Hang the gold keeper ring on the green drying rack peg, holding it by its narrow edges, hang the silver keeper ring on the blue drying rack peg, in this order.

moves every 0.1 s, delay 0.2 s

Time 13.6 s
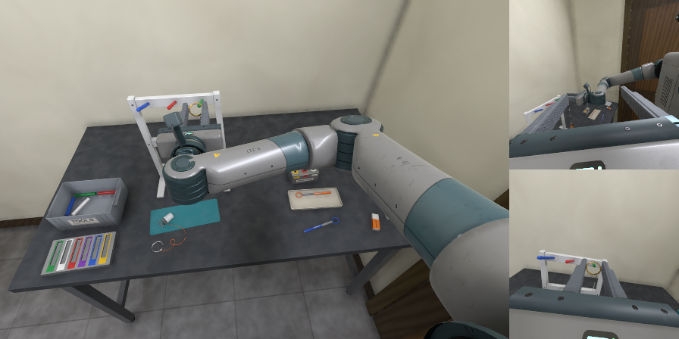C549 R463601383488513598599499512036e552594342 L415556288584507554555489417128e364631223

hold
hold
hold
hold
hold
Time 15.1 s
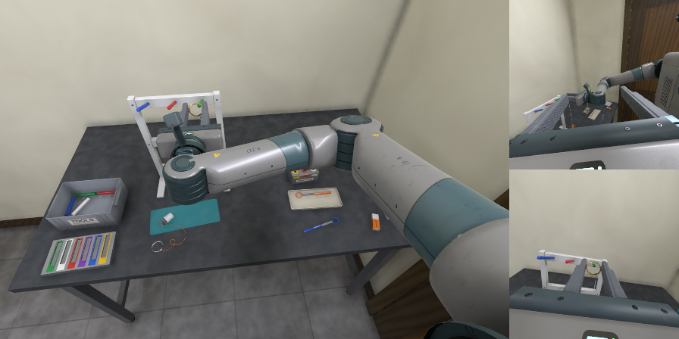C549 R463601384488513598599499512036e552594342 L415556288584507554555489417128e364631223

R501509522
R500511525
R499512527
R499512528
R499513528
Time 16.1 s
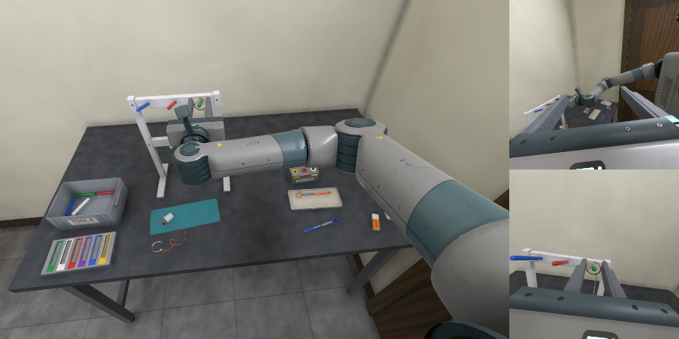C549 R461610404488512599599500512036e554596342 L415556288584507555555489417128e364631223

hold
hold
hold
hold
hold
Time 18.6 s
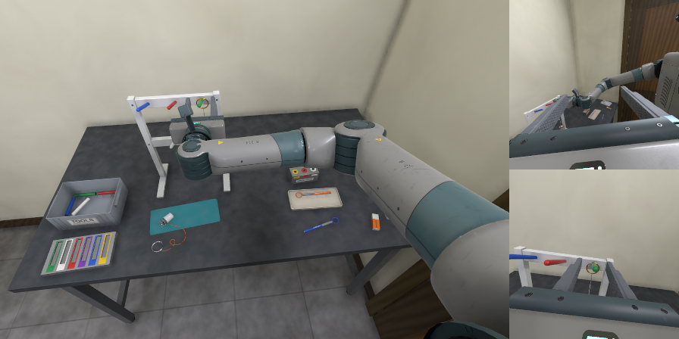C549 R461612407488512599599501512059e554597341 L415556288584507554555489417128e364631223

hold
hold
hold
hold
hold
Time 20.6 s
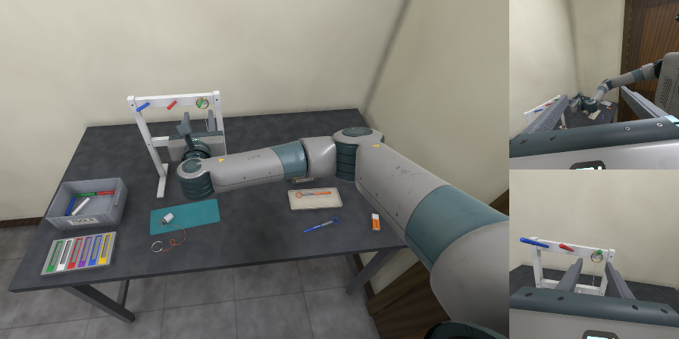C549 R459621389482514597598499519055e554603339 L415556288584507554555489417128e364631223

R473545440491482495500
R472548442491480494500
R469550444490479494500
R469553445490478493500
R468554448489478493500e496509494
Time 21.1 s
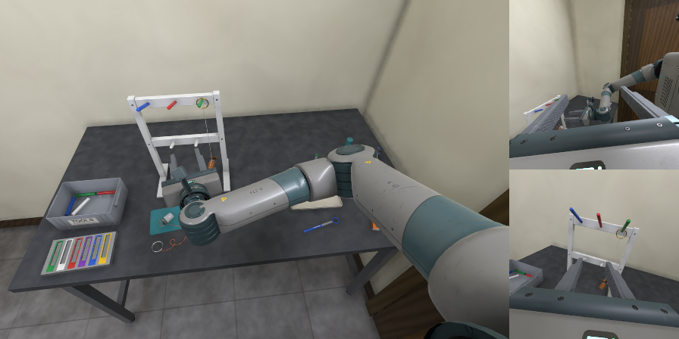C549 R449637367463525589592496539055e554611335 L415556288584507554555489417128e364631223

R468556450489478493500e495507495
R469558452489478494500e493506495
R470560454490478494500
R472562458490479494500
R475564462491480494500
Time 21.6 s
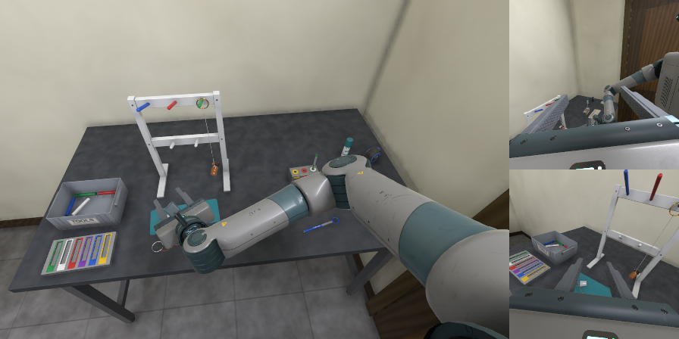C549 R436660347442541570576496565055e551615332 L415556288584507554555489417128e364631223

R480562469492483495500
R486557476493487496500
R491545485
R496532490
R500518495499498500500
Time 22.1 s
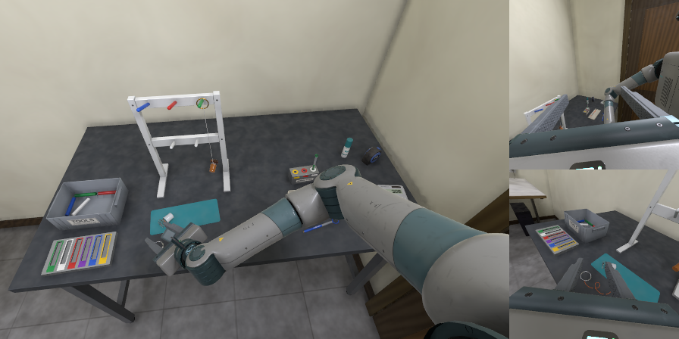C549 R427684335431552550558499581055e548620328 L415556288584507555555489417128e364631223

R501507498
hold
hold
hold
hold
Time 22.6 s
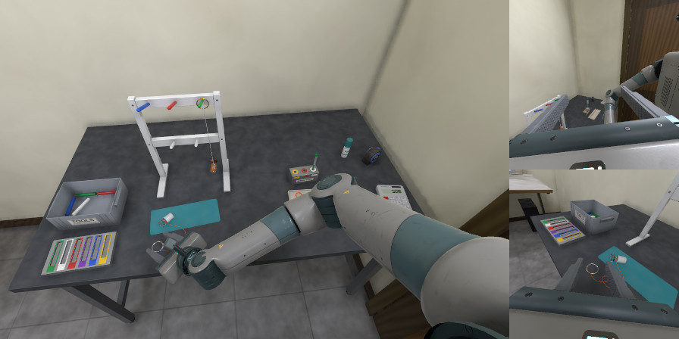C549 R426691333430553548556500583055e547622326 L415556288584507554555489417128e364631223

hold
R501499501
hold
hold
hold
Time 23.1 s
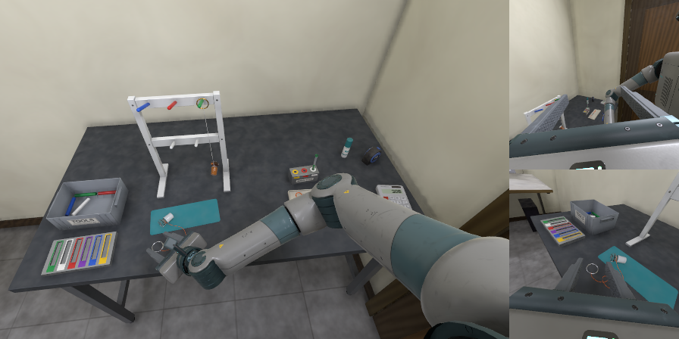C549 R426691333430553548556500583055e547622326 L415556288584507554555489417128e365631223

hold
hold
hold
hold
hold
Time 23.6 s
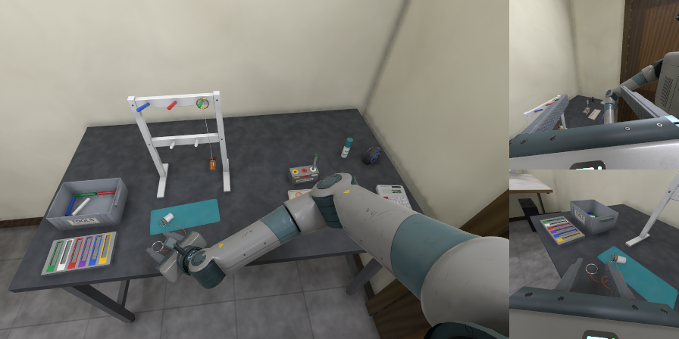C549 R426691333430553548556500583055e547622326 L415556288584507554555489417128e364631223

hold
hold
R497503501
R493508504
R488516507
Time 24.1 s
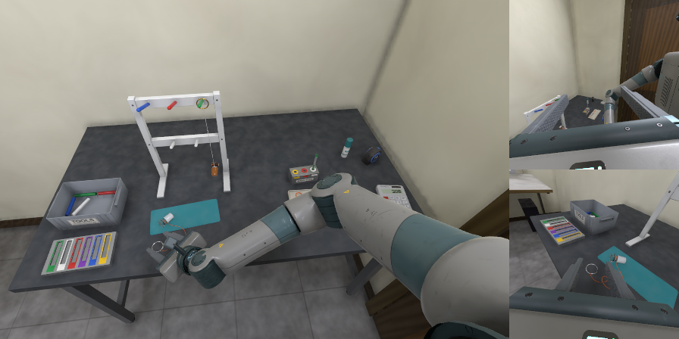C549 R426691333430553548556500583055e547622326 L415556288584507554555489417128e364631223

R485521508
R487523507
R490522505
R495517503
R498511501
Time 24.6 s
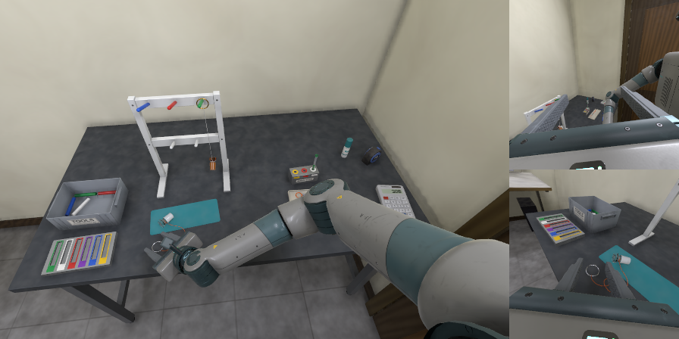C549 R421698336430553548556500583055e542626322 L415556288584507555555489417128e364631223

R501506500
hold
hold
hold
hold
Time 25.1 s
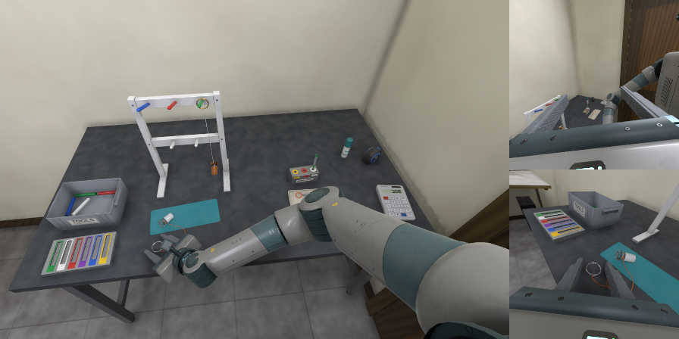C549 R420702337430553548556500583055e541627321 L415556288584507554555489417128e365631223

R501501500500500500460
R501501500500500500460
R501501500500500499460
R501501500500500499490
R501501500500500500490
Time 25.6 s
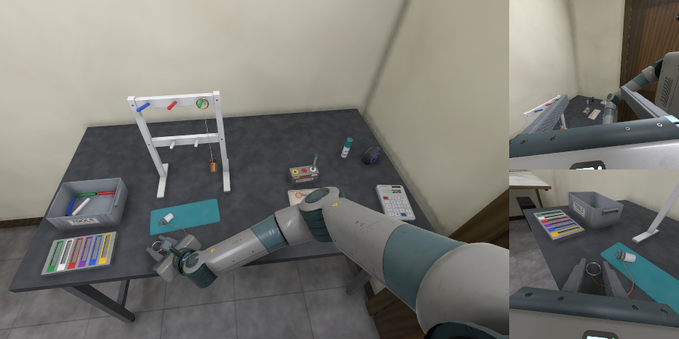C549 R420702337430553548556500583036e541628321 L415556288584507554555489417128e364631223

R501501499500500500490
hold
hold
hold
hold
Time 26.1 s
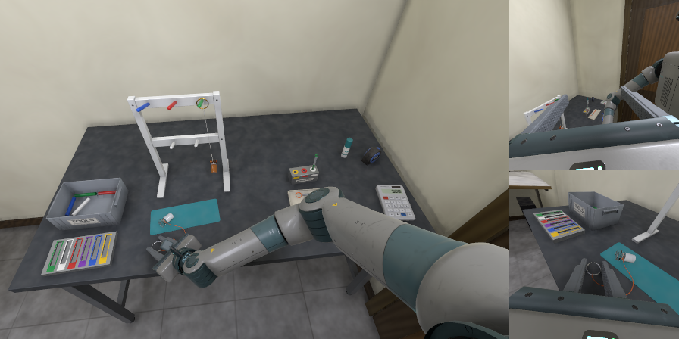C549 R419702337430553548556500583036e541628321 L415556288584507554555489417128e364631223

hold
hold
hold
hold
hold
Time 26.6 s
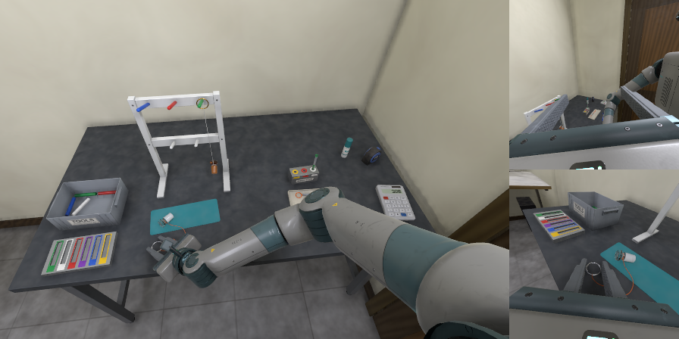C549 R420702337430553548556500583036e541628321 L415556288584507554555489417128e364631223

hold
hold
R502498501500501499500
R502494503499503499500
R502486507500507500500
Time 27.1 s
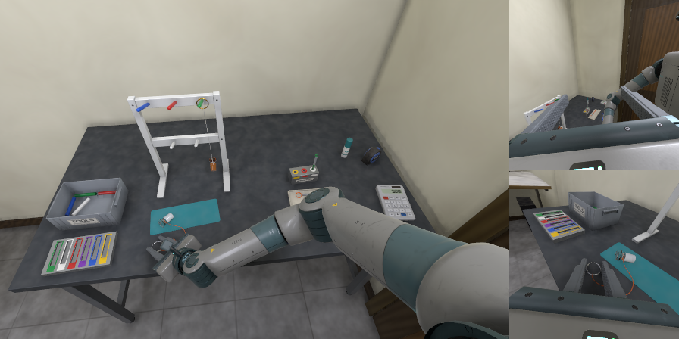C549 R420702337430553548556500583036e541628321 L415556288584507554555489417128e364631223

R501476511500510501500
R502468514501512501500
R502460518502512501500e492488509
R502453521502513502500e492485511
R501448524503513502500
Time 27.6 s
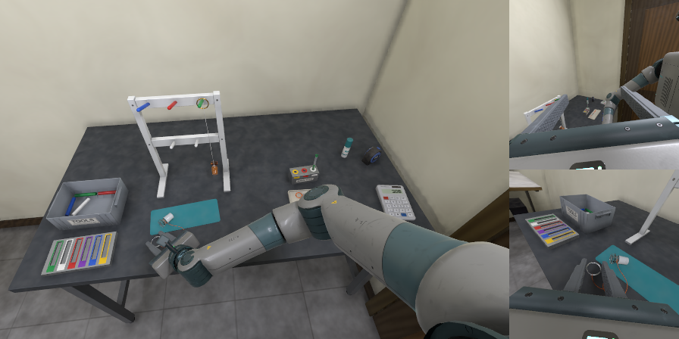C549 R420693341436553556566500575036e540625322 L415556288584507554555489417128e365631223

R501443525503513503500
R502438527503513503500
R502434528504513503500
R503432529504513504500
R503430528505513504500
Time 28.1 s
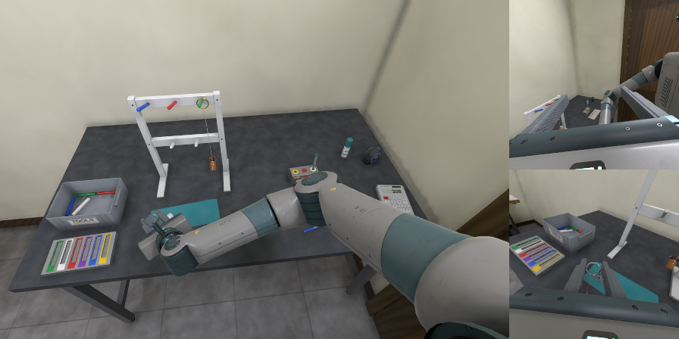C549 R420671352445548568578500562036e537618328 L415556288584507554555489417128e364631223

R503429528506513504500
R503427527507513504500
R504427526507513504500
R504427524508513504500e480470510
R505429522508513503500
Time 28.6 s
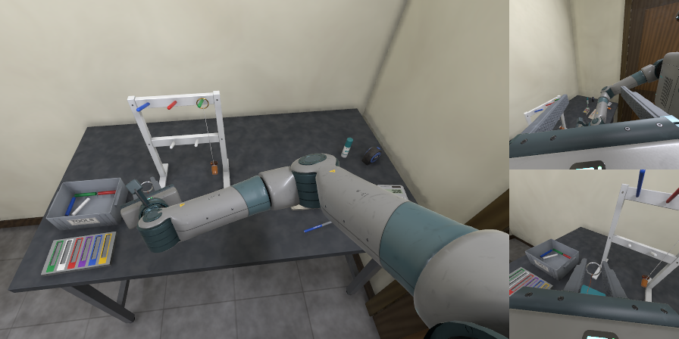C549 R421643363456540580588500548036e532608332 L415556288584507554555489417128e364631223

R505432520509514503500
R506435519509514503500
R506441518510514504500
R506445517511514504500
R506453517512514503500
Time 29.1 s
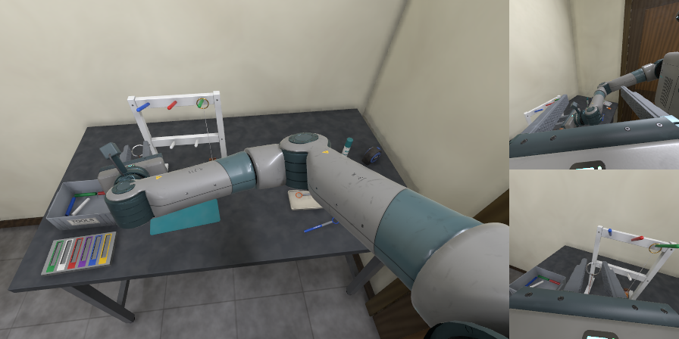C549 R422619371469530590594500533036e524597335 L415556288584507554555489417128e365631223

R505460516512514502500
R504470513510512501500
R503478509508509501500
R503487505
hold
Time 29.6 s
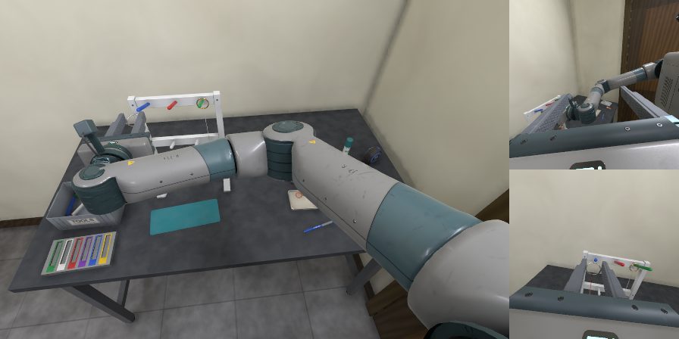C549 R424602378486515598599500514036e515591334 L415556288584507554555489417128e365631223

hold
hold
hold
hold
hold
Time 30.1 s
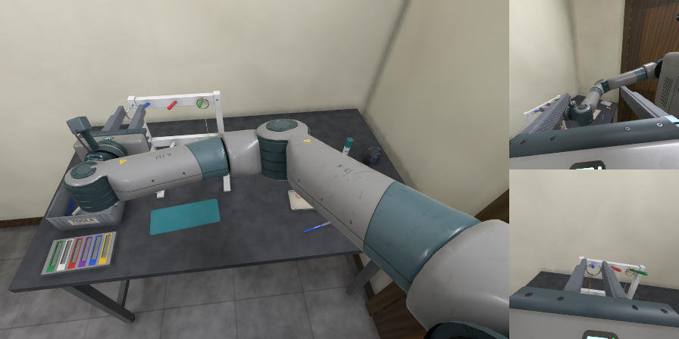C549 R424600379488512598599500512036e515590334 L415556288584507554555489417128e365631223

hold
hold
hold
hold
hold
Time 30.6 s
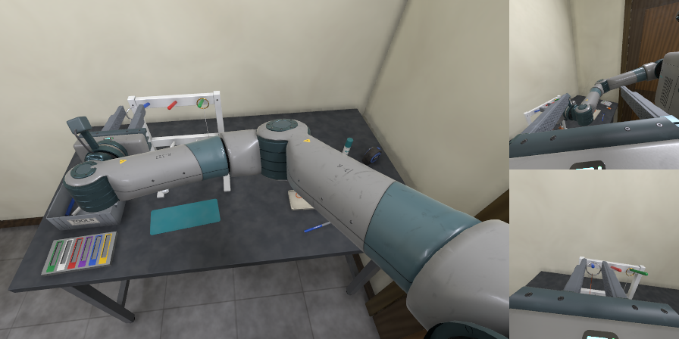C549 R424600379488512598599500512036e515590334 L415556288584507554555489417128e365631223

hold
hold
hold
hold
hold
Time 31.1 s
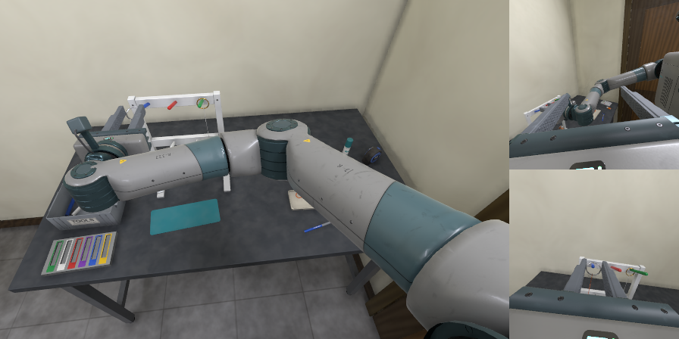C549 R424600379488512598599500512036e515590334 L415556288584507554555489417128e365631223

hold
hold
hold
hold
hold
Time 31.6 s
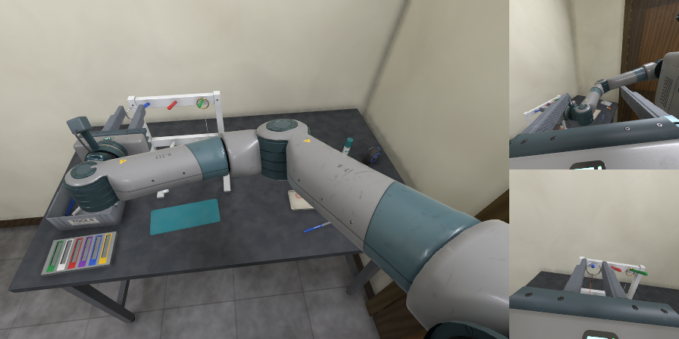C549 R424600379488513598599500512036e515590334 L415556288584507554555489417128e365631223

hold
hold
hold
hold
hold
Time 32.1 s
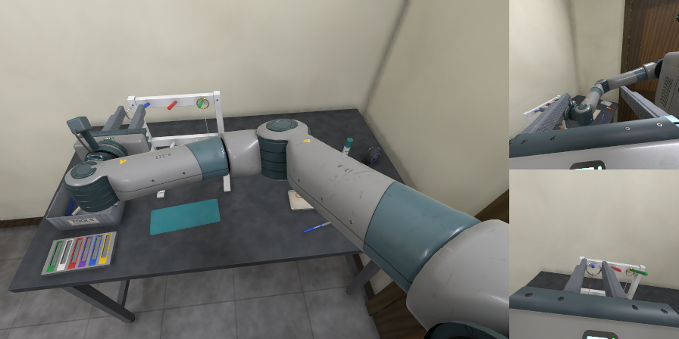C549 R424600379488512598599500512036e515590334 L415556288584507554555489417128e365631223

hold
hold
hold
hold
hold
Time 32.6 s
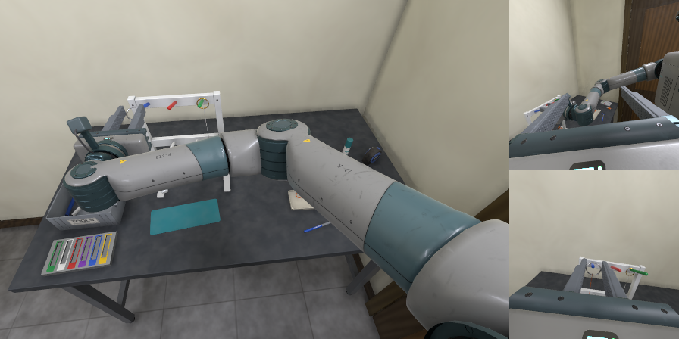C549 R424600379488512598599500512036e515590334 L415556288584507554555489417128e365631223

R501500501
R501501505
R500504511
R500507516
R500510522
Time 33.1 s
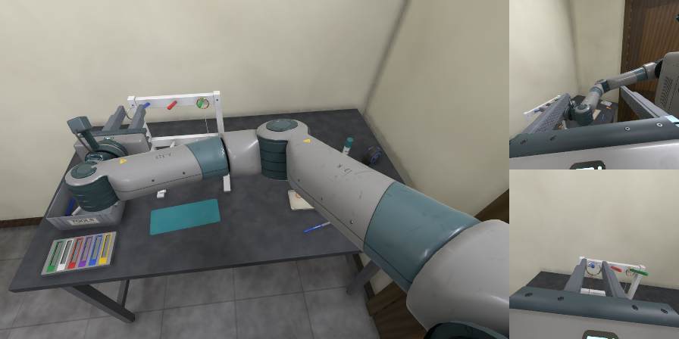C549 R424601380488512599599500512036e515590334 L415556288584507554555489417128e365631223

R499512525
R499512527
R498513527
R498513527
R498514527
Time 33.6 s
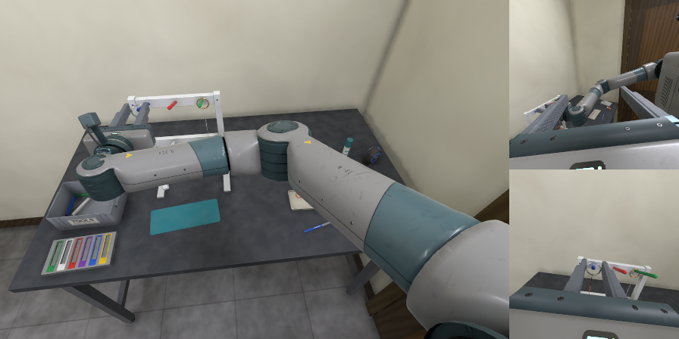C549 R423605390488512599599500512036e515591333 L415556288584507555555489417128e365631223

R499513525
R499512522
R499509517
R500506511
R501503506
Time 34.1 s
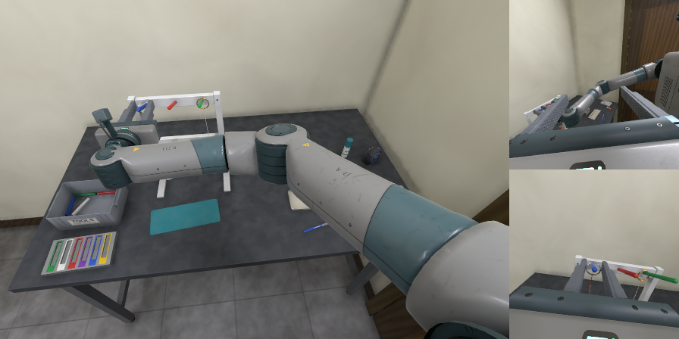C549 R422611400488512599599500512036e514593332 L415556288584507555555489417128e365631223

R501501502
hold
hold
hold
hold
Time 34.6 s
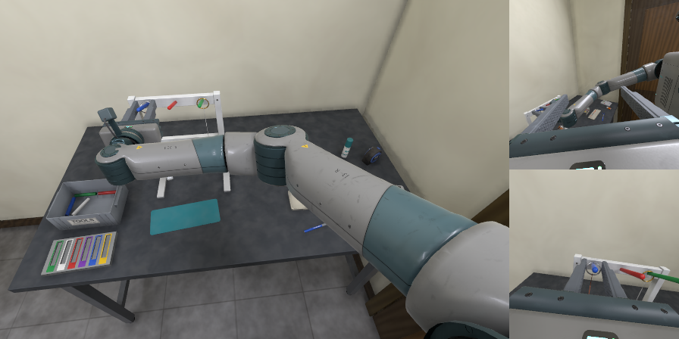C549 R421613403488512598599500512036e514593332 L415556288584507554555489417128e365631223

hold
R502498498
hold
hold
hold
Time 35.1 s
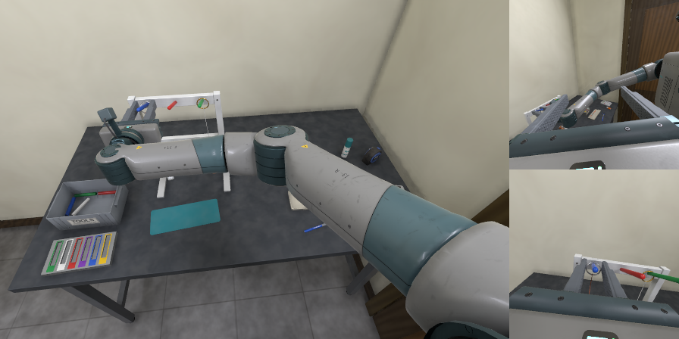C549 R421613402488513598599500512036e514593332 L415556288584507554555489417128e365631223

hold
hold
hold
R501499499500500500522
hold
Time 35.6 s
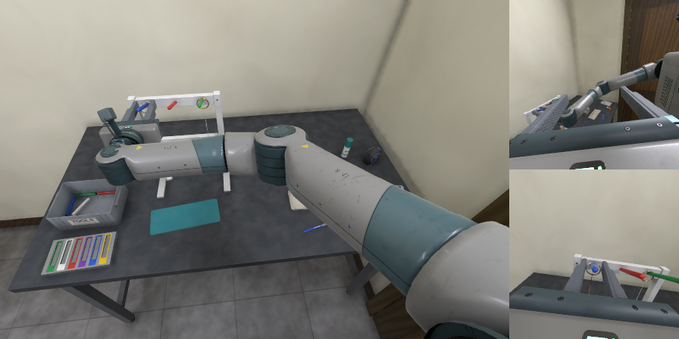C549 R421613402488512598599500512036e514593332 L415556288584507554555489417128e365631223

hold
hold
R502498497
R503499492
R504499484
